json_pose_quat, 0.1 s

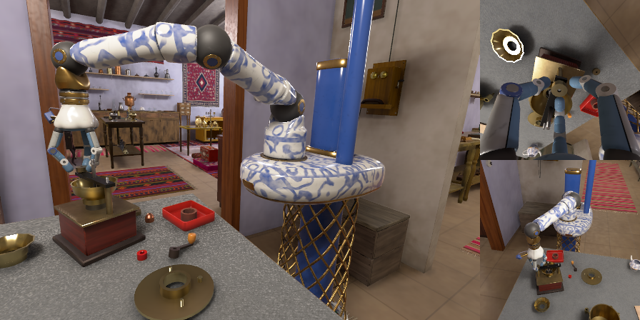R 648 -89 975, 0 2 -100, -99 -17 0, 36, tips 0 -26 146, 23 13 147, -23 13 147. Base. Camera 641 644 1140, -52 -83 -22, -85 53 4
{"arm": {"position": [0.648, -0.089, 0.975], "rotation": [0.005, -0.764, 0.645, 0.007], "gripper": 0.036, "thumb": [0.000, -0.026, 0.146], "index": [0.023, 0.013, 0.147], "middle": [-0.023, 0.013, 0.147]}, "base": [0.000, 0.000, 0.000]}

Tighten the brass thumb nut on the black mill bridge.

{"arm": {"position": [0.649, -0.088, 0.974], "rotation": [0.007, -0.892, 0.453, 0.005], "gripper": 0.027, "thumb": [0.000, -0.022, 0.146], "index": [0.019, 0.010, 0.147], "middle": [-0.018, 0.011, 0.147]}}
